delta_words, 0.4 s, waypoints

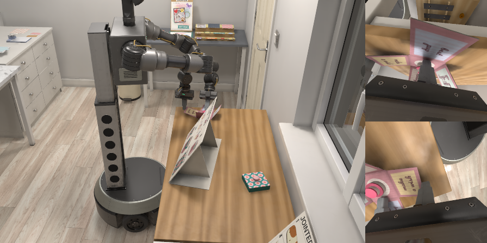R 14 1085 1907, -1 100 0, -96 -1 27, 0. L 152 1098 1897, -16 74 -65, 97 -1 -24, 0. Camera 1855, 0 53 85, 100 0 0

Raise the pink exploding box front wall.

R right 37 up 43 near 10 tipaway 0 L left 2 down 4 tipaway 0 open 1
